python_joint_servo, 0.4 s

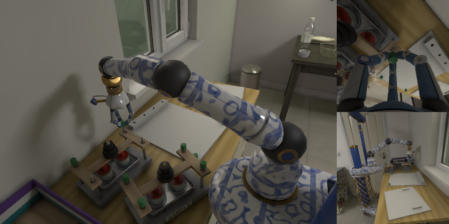R joints -19 56 -45 62 37 76 65, 648 -23 182, -2 0 -100, 7 -100 0, 17, tips 0 -17 146, 15 8 146, -14 8 146. Torso joints 592. Base. Camera 106 519 744, 41 -71 -58, -88 -47 -5
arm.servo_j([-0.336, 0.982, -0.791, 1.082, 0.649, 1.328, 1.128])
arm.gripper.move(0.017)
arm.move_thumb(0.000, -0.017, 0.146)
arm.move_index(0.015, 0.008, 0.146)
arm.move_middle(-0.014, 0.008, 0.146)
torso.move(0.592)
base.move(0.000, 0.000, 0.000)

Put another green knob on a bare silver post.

arm.servo_j([-0.336, 0.988, -0.786, 1.093, 0.652, 1.312, 1.124])
arm.gripper.move(0.002)
arm.move_thumb(0.000, -0.012, 0.144)
arm.move_index(0.008, 0.004, 0.143)
arm.move_middle(-0.006, 0.004, 0.143)
